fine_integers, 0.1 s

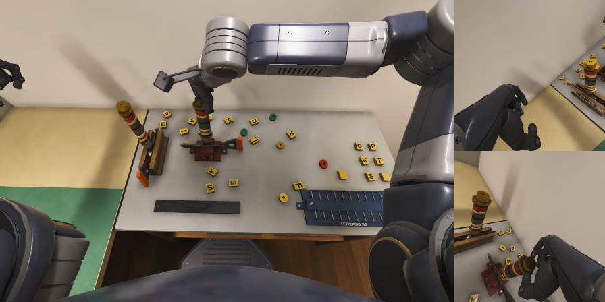R 468 74 1019, 0 -1 -100, 87 49 -1, 21, tips 17 22 107, 17 72 107, 6 43 70, -10 40 61, -22 40 55. L 419 499 1079, -1 -9 -100, -98 18 0, 26, tips 16 -19 107, 16 -75 108, 6 -44 74, -10 -40 66, -21 -39 59. Base. Head 1 60. Camera 100 3 1404, 50 1 -87, 2 -100 0
46751,7366,101885,15818,27078,-157,2073,1708,2187,10663,1674,7183,10712,603,4338,7028,-988,4025,6136,-2184,3995,5498,41932,49861,107868,19733,-23561,908,2579,1641,-1874,10666,1639,-7542,10805,618,-4364,7419,-986,-3987,6598,-2112,-3921,5938,0,0,0,158,10469

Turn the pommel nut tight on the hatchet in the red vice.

46838,7487,101923,10501,29585,-41,2137,1700,2184,10658,1675,7194,10707,604,4377,7343,-988,4025,6336,-2098,3904,5822,41946,49896,107862,19737,-23560,902,2540,1616,-1911,10753,1683,-7535,10806,619,-4371,7387,-992,-3980,6598,-2080,-3925,5939,1,12,2,163,10468
